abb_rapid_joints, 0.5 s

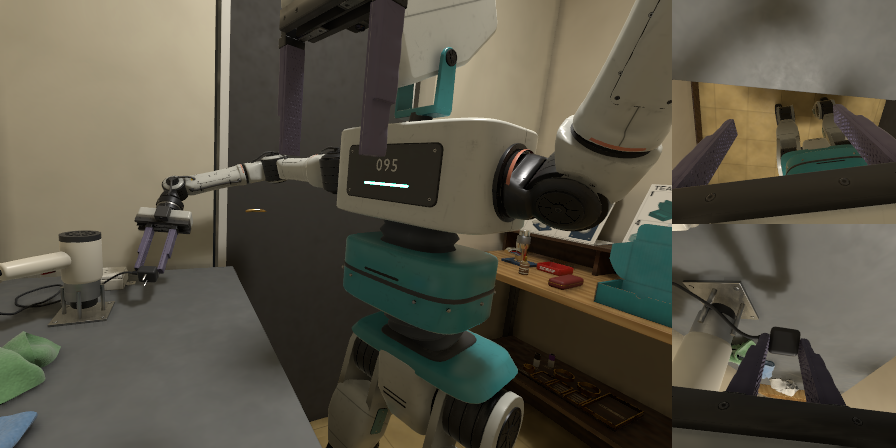R joints 76 93 -92 77 -37 69 -96, 421 -491 93, 37 62 -69, -88 46 -5, 39. L joints 145 27 -107 95 139 -97 64, 358 102 380, 0 0 -100, 0 -100 0, 128. Torso joints 371. Base. Camera 562 374 351, -63 -76 -16, -77 63 7
T_ROB_R: MoveAbsJ [75.5,92.9,-92.1,77.3,-37.0,68.7,-96.2], vmax, fine, tool0;
T_ROB_R: g_MoveTo 38.8;
T_ROB_L: MoveAbsJ [145.2,26.5,-106.5,95.0,139.0,-97.2,64.2], vmax, fine, tool0;
T_ROB_L: g_MoveTo 128.0;
Set_torso [370.5];
Set_base [0.0,0.0,0.0];

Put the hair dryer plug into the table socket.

T_ROB_R: MoveAbsJ [84.3,79.7,-82.6,65.3,-74.2,85.4,-84.3], vmax, fine, tool0;
T_ROB_R: g_MoveTo 28.8;
T_ROB_L: MoveAbsJ [145.2,26.6,-106.5,95.1,139.0,-97.1,64.2], vmax, fine, tool0;
Set_base [-0.2,0.0,0.0];
